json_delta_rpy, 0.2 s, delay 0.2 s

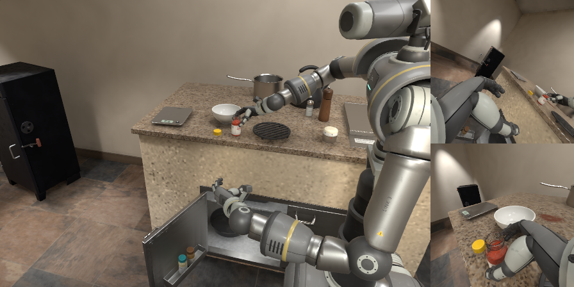R 567 -399 989, 60 37 -71, 53 -85 1, 64, tips 12 1 104, 20 77 106, 5 77 105, -8 34 55, -18 34 49. L 486 75 978, -12 -97 -21, -99 12 0, 63, tips 13 -1 105, 20 -77 105, 6 -77 106, -9 -34 56, -18 -33 50. Camera 305 885 1589, 24 -84 -48, -96 -27 -1

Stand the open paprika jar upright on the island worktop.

{"right": {"position": {"x": -21.3, "y": 2.6, "z": 37.1}, "grip": 0.80}, "left": {"position": {"x": 0.0, "y": 0.4, "z": -0.2}}}
